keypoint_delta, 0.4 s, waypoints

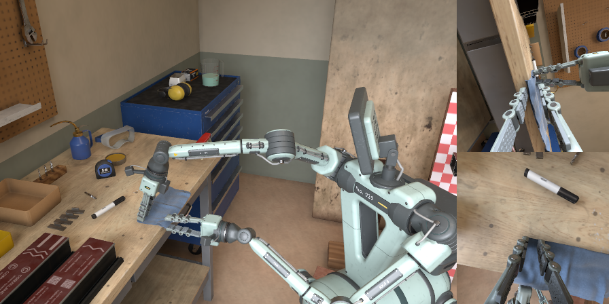R -272 749 1075, -33 94 10, 29 0 96, 20. L -180 771 1050, -95 3 30, -3 -100 1, 26. Camera 926, 0 44 90, 100 0 0

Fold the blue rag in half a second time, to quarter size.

R502504505503500510497500491 L501497500500525499499476500
